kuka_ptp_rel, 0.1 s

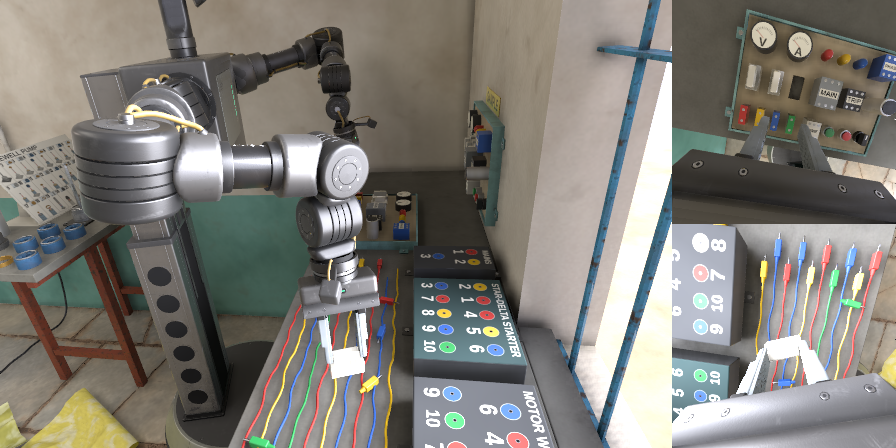R joints 106 86 -117 114 -84 -14 23, 336 -599 115, 2 -21 -98, -100 -9 0, 41. L joints 103 23 -112 124 -68 -11 -6, 463 145 146, 20 -5 -98, -27 -96 0, 41. Torso joints 753. Base. Camera 313 -1071 555, 5 90 -43, 99 -10 -8

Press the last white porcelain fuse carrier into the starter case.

R: PTP_REL {A1 -0.43, A2 -1.99, A3 0.11, A4 0.46, A5 0.65, A6 0.15, A7 -0.78}
R: GRIP(30.3)
L: PTP_REL {A1 0.32, A2 2.14, A3 -0.06, A4 -0.97, A5 0.23, A6 0.78, A7 -3.04}
